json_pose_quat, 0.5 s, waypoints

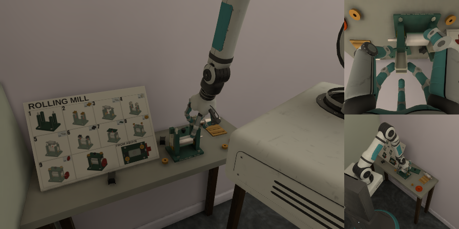R 552 -144 953, 40 -10 -91, 87 36 34, 67, tips 0 -42 147, 76 -25 147, 11 14 146, -37 51 147, -19 -7 147. Base. Camera 45 405 1364, 68 -57 -46, -64 -77 0
{"arm": {"position": [0.552, -0.144, 0.953], "rotation": [0.199, 0.561, 0.800, 0.075], "gripper": 0.067, "thumb": [0.000, -0.042, 0.147], "index": [0.076, -0.025, 0.147], "middle": [0.011, 0.014, 0.146], "ring": [-0.037, 0.051, 0.147], "little": [-0.019, -0.007, 0.147]}, "base": [0.000, 0.000, 0.000]}

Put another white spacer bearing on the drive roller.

{"arm": {"position": [0.553, -0.145, 0.903], "gripper": 0.052, "thumb": [0.000, -0.043, 0.147], "middle": [0.003, 0.008, 0.141], "little": [-0.010, -0.001, 0.142]}}
